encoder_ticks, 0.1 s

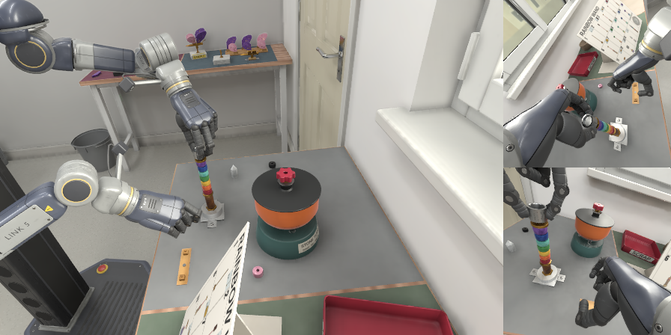R joints 49 34 -77 104 26 -67 46, 504 -78 94, 1 37 -93, 100 -1 1, 29, tips 16 17 107, 16 78 108, 6 44 74, -10 40 66, -22 39 60. L joints 31 72 -72 92 64 -71 13, 538 44 209, 0 0 -100, -74 67 0, 18, tips 16 -31 124, 23 -64 125, 6 -64 124, -9 -40 61, -21 -40 56. Torso joints 549. Base. Camera 769 -540 585, -15 80 -58, 99 12 -8
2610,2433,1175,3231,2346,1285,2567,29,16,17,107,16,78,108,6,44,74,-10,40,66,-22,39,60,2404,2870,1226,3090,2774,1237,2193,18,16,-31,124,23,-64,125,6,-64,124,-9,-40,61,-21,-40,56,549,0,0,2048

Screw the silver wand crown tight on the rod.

2612,2432,1174,3231,2345,1286,2565,29,15,17,107,17,78,108,6,44,74,-10,40,66,-21,39,60,2391,2871,1266,2985,2966,1221,1826,4,16,-50,118,22,-53,122,6,-54,121,-9,-40,58,-21,-41,54,549,0,0,2048
